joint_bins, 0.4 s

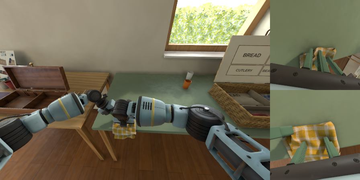R joints 98 0 -93 81 59 -83 -96, 499 76 17, 25 0 -97, 0 -100 0, 50. L joints 87 39 -72 85 95 -65 -143, 548 138 27, 0 -55 -84, 1 -84 55, 13. Torso joints 420. Base. Head 3 39. Camera 192 4 539, 78 4 -63, 5 -100 0

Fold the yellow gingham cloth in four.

128 128 128 128 128 128 128 115 128 127 128 128 128 128 128 31 128 128 128 128 128 128
